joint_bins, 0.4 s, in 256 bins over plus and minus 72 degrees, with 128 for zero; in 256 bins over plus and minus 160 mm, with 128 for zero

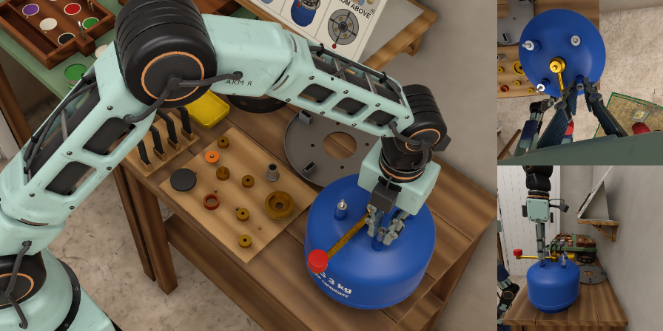R joints 20 39 -10 90 8 52 -45, 515 -248 233, 0 0 -100, 21 -98 0, 14. Torso joints 390. Camera -5 -518 1214, 38 43 -82, 73 -68 -2

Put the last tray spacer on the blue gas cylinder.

128 130 128 128 128 126 128 0 128
